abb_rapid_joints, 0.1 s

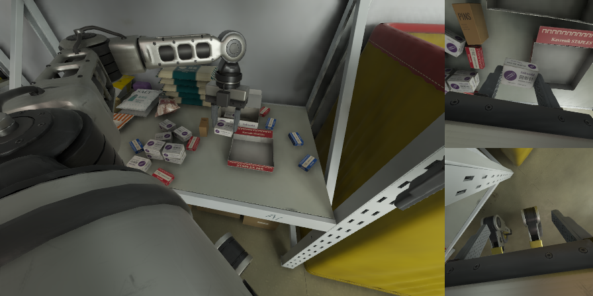R joints 110 33 -83 117 -67 98 -94, 330 -87 728, 0 0 -100, 0 -100 0, 110. L joints 92 73 -90 105 99 -96 60, 382 350 602, -14 -7 -99, 46 -89 0, 55. Torso joints 46. Base. Head 47 46. Camera 95 59 921, 48 51 -72, 73 -69 0
T_ROB_R: MoveAbsJ [109.8,33.4,-83.1,117.1,-67.1,97.8,-93.7], vmax, fine, tool0;
T_ROB_R: g_MoveTo 110.0;
T_ROB_L: MoveAbsJ [91.6,72.9,-90.4,104.9,98.8,-95.7,60.1], vmax, fine, tool0;
T_ROB_L: g_MoveTo 54.6;
Set_torso [46.4];
Set_base [0.0,0.0,0.0];
Set_head [46.6,45.8];

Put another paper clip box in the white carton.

T_ROB_R: MoveAbsJ [109.7,33.4,-83.1,117.1,-67.1,97.8,-93.7], vmax, fine, tool0;
T_ROB_L: MoveAbsJ [93.0,64.6,-92.1,89.7,98.4,-95.8,55.1], vmax, fine, tool0;
T_ROB_L: g_MoveTo 51.5;
Set_base [-0.3,0.0,0.0];
